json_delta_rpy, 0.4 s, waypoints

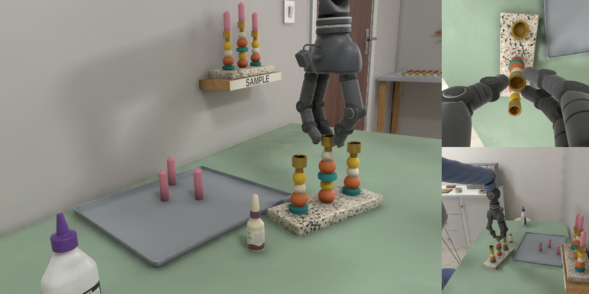R 568 -334 163, -1 0 -100, 82 -57 -1, 18, tips 0 -21 177, 15 20 178, -15 19 178. Base. Camera 461 391 343, 40 -87 -27, -91 -41 -4

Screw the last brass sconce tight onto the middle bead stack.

{"arm": {"position": {"x": 1.6, "y": 0.2, "z": -0.4}, "rotation": {"roll": -0.4, "pitch": 0.0, "yaw": -35.0}, "grip": 0.02, "thumb": {"thumb_x": 0.0, "thumb_y": 4.0, "thumb_z": -1.7}, "index": {"index_x": 0.0, "index_y": -2.1, "index_z": -1.0}, "middle": {"middle_x": 0.0, "middle_y": -1.2, "middle_z": -1.0}}}
